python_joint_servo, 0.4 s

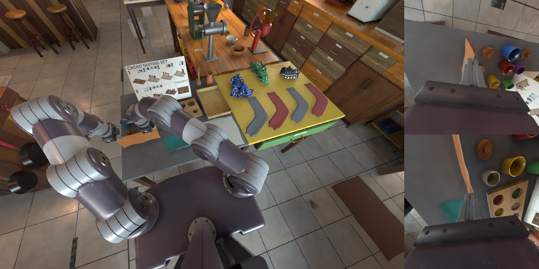R joints -41 67 -3 67 -11 40 139, 510 159 135, 20 0 -98, 98 0 20, 2. L joints 21 47 11 93 14 18 -124, 510 345 134, 21 0 -98, 98 -1 21, 2. Torso joints 827. Base. Camera 7 -17 845, 47 -15 -87, -30 -96 0
right.servo_j([-0.708, 1.178, -0.053, 1.167, -0.195, 0.701, 2.418])
right.gripper.move(0.002)
left.servo_j([0.368, 0.817, 0.189, 1.629, 0.241, 0.321, -2.168])
left.gripper.move(0.002)
torso.move(0.827)
base.move(0.000, 0.000, 0.000)

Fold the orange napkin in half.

right.servo_j([-0.733, 1.157, -0.010, 1.234, -0.227, 0.618, 2.479])
right.gripper.move(0.000)
left.servo_j([0.381, 0.820, 0.233, 1.659, 0.281, 0.258, -2.226])
left.gripper.move(0.000)
